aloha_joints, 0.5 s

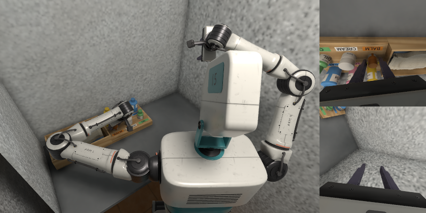R joints 152 12 -97 77 -83 87 -25, 512 -34 1297, 82 -3 -58, 58 -2 82, 57. L joints 100 77 -96 130 62 -94 93, 436 408 867, 39 36 -85, -68 74 0, 47. Torso joints 243. Base. Camera -302 205 1666, 75 -6 -66, -4 -100 4
[1.738, 1.352, -1.679, 2.262, 1.075, -1.633, 1.630, 0.37, 2.645, 0.209, -1.700, 1.339, -1.448, 1.523, -0.438, 0.44, 0.243, 0.000, 0.000, 0.000]

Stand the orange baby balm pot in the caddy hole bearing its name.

[1.748, 1.355, -1.667, 2.277, 1.091, -1.651, 1.633, 0.39, 2.645, 0.210, -1.700, 1.339, -1.448, 1.523, -0.437, 0.44, 0.243, 0.000, 0.000, 0.000]
